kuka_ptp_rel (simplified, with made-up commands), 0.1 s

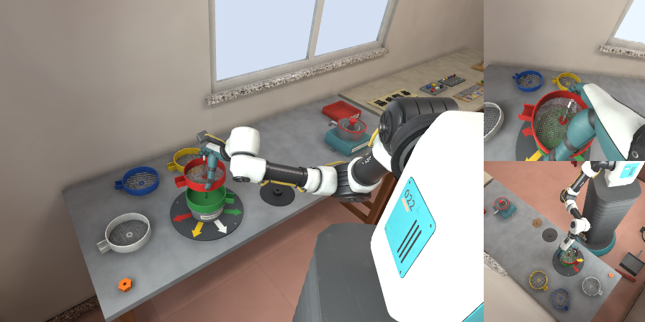R joints -4 31 117 -2 -82 90, 435 -417 176, 40 14 -91, 33 -94 0, 96, tips 16 -23 117, 22 118 117, 4 117 120, -12 114 118, -29 108 100. Torso joints 435. Base. Camera 267 269 790, 6 -78 -63, -99 -10 3

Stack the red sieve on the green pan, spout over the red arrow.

PTP_REL {A1 -0.36, A2 -1.58, A3 -2.20, A4 -1.48, A5 2.56, A6 -0.21}
